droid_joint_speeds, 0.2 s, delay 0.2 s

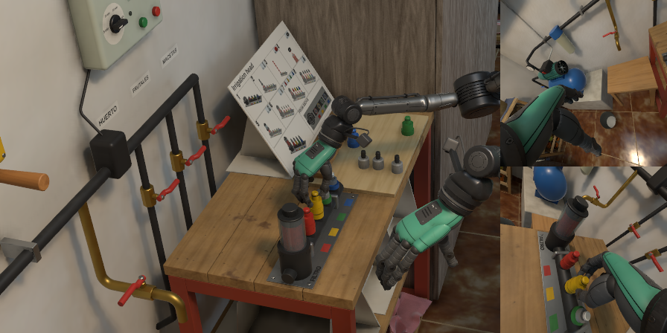R joints 35 35 -26 87 48 -64 -9, 582 -228 856, 1 1 -100, 89 46 2, 21, tips 13 29 124, 24 66 126, 7 64 125, -10 40 63, -21 39 56. L joints 54 86 -36 132 67 -81 55, 428 304 1075, -1 0 -100, -99 -17 0, 96, tips 15 12 123, 21 -106 124, 4 -106 125, -13 -107 122, -28 -104 102. Torso joints 286. Base. Camera 594 1346 1970, 7 -84 -54, -99 -1 -11

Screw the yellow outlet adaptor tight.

[0.10, -0.64, -0.08, -0.12, -1.59, -1.03, 1.97, 0.94, 0.000, 0.000, 0.000, 0.000, 0.000, 0.000, 0.000, 0.000, 0.000, 0.000, 0.001, -0.009, 0.000, 0.002, -0.005, 0.00, -0.01, 0.00, -0.01, -0.01, -0.01, 0.00, 0.00, 0.000, 0.000, 0.000, 0.000, 0.000, 0.000, 0.000, 0.000, 0.000, 0.000, 0.000, 0.000, 0.000, 0.000, 0.000, 0.000, 0.000, 0.000, 0.00]
